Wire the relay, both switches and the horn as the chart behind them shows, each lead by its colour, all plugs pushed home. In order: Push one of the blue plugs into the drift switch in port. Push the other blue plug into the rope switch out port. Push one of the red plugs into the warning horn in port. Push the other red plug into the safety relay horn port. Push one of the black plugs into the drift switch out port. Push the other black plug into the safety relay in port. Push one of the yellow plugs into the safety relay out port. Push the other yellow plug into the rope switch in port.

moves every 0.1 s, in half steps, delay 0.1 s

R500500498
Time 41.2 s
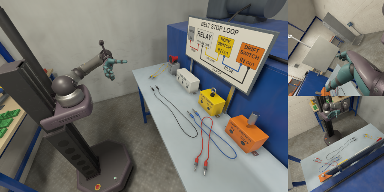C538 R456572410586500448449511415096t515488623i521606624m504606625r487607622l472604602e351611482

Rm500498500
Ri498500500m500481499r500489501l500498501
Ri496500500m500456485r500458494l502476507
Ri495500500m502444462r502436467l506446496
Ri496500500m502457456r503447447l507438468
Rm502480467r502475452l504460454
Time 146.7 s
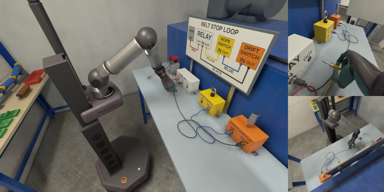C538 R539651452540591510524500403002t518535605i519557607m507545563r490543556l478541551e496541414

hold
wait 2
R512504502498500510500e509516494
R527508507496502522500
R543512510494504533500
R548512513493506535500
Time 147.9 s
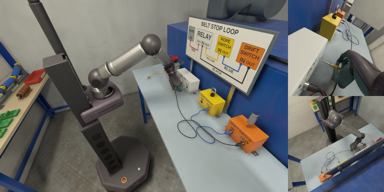C538 R549654454518598505521501402002t518535605i519557607m507545563r490543556l478541551e501550415

R523498506
R517498505
hold
hold
hold
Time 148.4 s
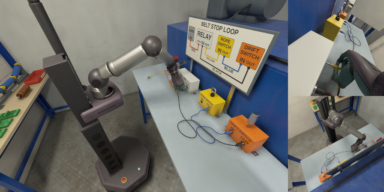C538 R553654455518598505521501402002t518535605i519557607m507545563r490543556l478541551e501552417

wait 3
R498498500
hold
hold
R506498503t503521487i505480485
R515498505t503522486i505479484
R525498507t503524486i505477484
R531496506t503523486
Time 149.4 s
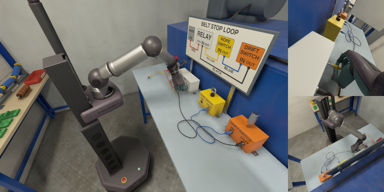C538 R554654456518598504521500402001t517535605i519557607m507545563r490543556l478541551e502552417

R535496509
R533496508
R539496509
R535498509i505477482
R526496505
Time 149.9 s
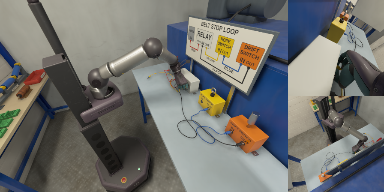C538 R559654457518598504521500402000t515536605i519557608m507545563r490543556l478541551e503555419

hold
hold
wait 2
R508498501t504512494i503487493
R498500500500498500500t501500500i500499500
R496500499t500498500i500502500
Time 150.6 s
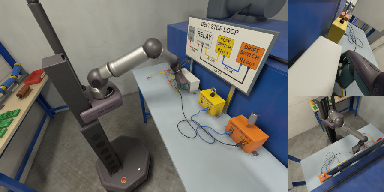C538 R560653457519598504521500402000t513536605i518558608m507545563r490543556l478541551e503556420

Rt500496500i500503499
Rt501491501i499507499m500499503r500499502l500499501
R494496497t503490502i499507499m500499506r500496503l501498505
R485478495t504495502r500499505l500499504
R471458491500500498500t504500501i500501500m500500506r500499504l500499503
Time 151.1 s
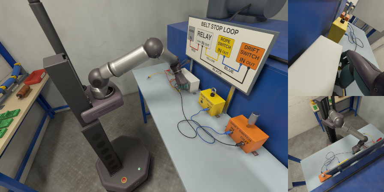C538 R560654458518598504521500402014t514526606i517566608m507544567r490541558l478540553e503555419

R452446485501500492500t502502500m500500506r500500506l500500502
R430444481503496484500m500499505r500499505
R409448473507494473500r500500504l501500502
R394454468509492463500r500500502e446412461
R396462468509492463500l500500502
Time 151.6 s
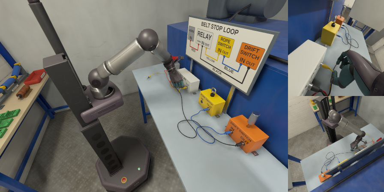C538 R548644454528596507524500403012t517528606i517566608m507543574r490540565l479539557e497543414

R411470473508492469500l500500502
R442482483506496481500
hold
Rl501500501
R496498497500500500500
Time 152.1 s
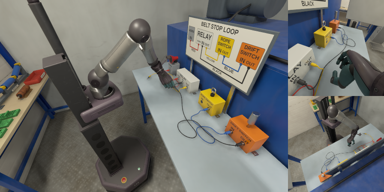C538 R535639451544589513527500404012t517528606i517566608m507543574r490540566l478539559e489532410

hold
hold
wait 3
R494500511500482500500
R487500524500464500500
R480500541500438502500
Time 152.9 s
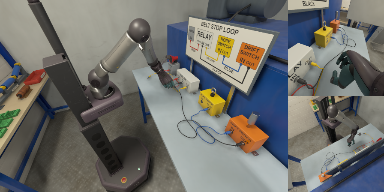C538 R535639451543589514531500405012t517528606i517566608m507543574r490540566l479539559e489531410

R474498552500422502500
R470500562499408504500e476478467
R467500565500404502500e477482459
R467500567499402504500e480488454
R469500567502400502500
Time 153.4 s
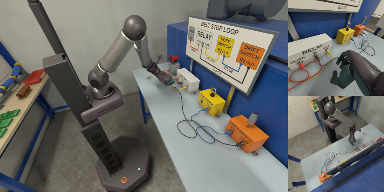C538 R529639463527590534577501436012t517528606i517566608m507543574r490540566l479539559e485527406

R469502569501400504500
R471502570502400502500
R469504569500400502500
R470504572498402500500e510514478
R470504572498402500500
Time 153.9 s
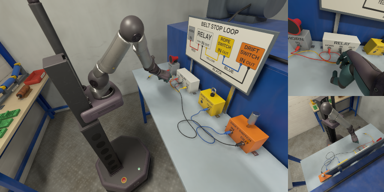C538 R522640478498590543600503500012t517528606i517566608m507543574r490540566l479539559e482526398

R470504574498402498500
R470506574498400498500
R470506576498400498500
R470508576498400500500
R470508576498402500500
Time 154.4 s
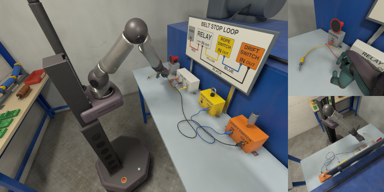C538 R515641493473591530577502563012t517528606i517566608m507543574r490540566l479539559e486529401

R468510575498402498500
R466512575498402498500
R463512577500402498500
R463514577502402498500
R463514577502402498500
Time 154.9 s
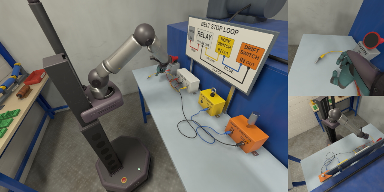C538 R509644507461592505519503598012t517528606i517566608m507543574r490540566l479539559e494538416

R461516576504402499500
R461516576502402498500
R459516576502404500500
R460516574502404500500
R460514570502408500500
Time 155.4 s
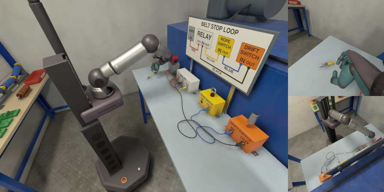C538 R502647522467593482453501588012t517528606i517566608m507543574r490540566l479539559e499555438

R467512559502420498500
R473508544502438498500
R483504525502462500500
R492500511500480500500
hold
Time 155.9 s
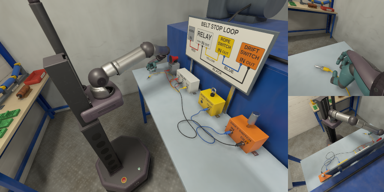C538 R496650532479593470418500557012t517528606i517566608m507543574r490540566l479539559e494571461

hold
hold
hold
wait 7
R488518477502496500500
R477536459502494500500
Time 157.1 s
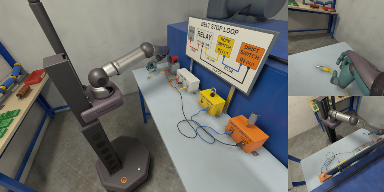C538 R496650532480593469417500556012t517528606i517566608m507543574r490540566l479539559e493572463

R474548452500492500500
R479548461500492500500
R486546477
R492542488
R497528493
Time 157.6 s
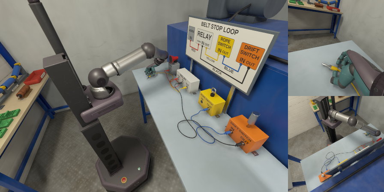C538 R493659526481593469415500552012t517528606i517566608m507543574r490540566l479539559e495572459

R499514496
hold
hold
Rt500505500i500495500
hold
hold
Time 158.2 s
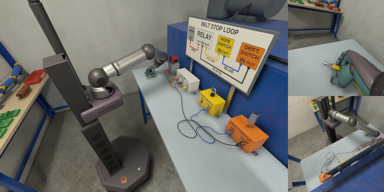C538 R492661525481593469414500552009t517530606i518564608m507543574r490540566l479539559e495574459

Ri501495500
hold
Rt500497501i501496501
Rt500500499i500498499
Rt501507497i501493496m500500498r500500498l500500498
